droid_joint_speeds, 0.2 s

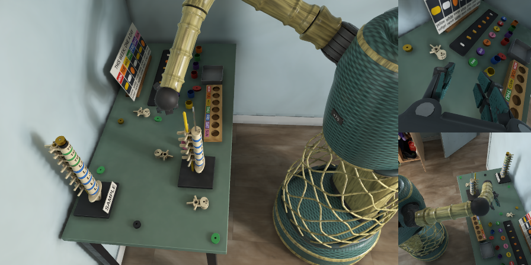R joints 123 35 33 104 -92 -84 148, 733 -397 134, -2 -64 -77, -100 2 1, 53. Torso joints 568. Base. Camera 800 554 1063, -13 -63 -77, -96 28 -7

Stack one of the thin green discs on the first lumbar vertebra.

[-0.33, -0.05, -0.01, -0.63, 0.28, -0.03, 0.06, 0.53, 0.000, 0.000, 0.000, 0.00]
